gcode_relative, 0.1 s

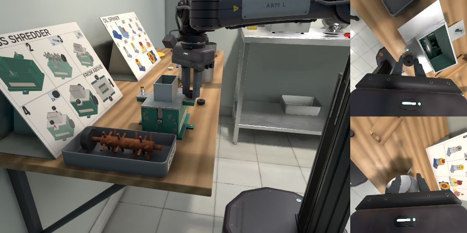R 493 -161 197, 37 6 -93, 90 -28 34, 42. L 380 227 111, 1 0 -100, 85 -52 0, 28. Base. Camera 240 874 351, 25 -87 -43, -96 -28 1

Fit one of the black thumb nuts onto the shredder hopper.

T2 G91 G1 X-0.2 Y0.4 Z-0.2 A0.0 B0.1 C-11.8 S16.7
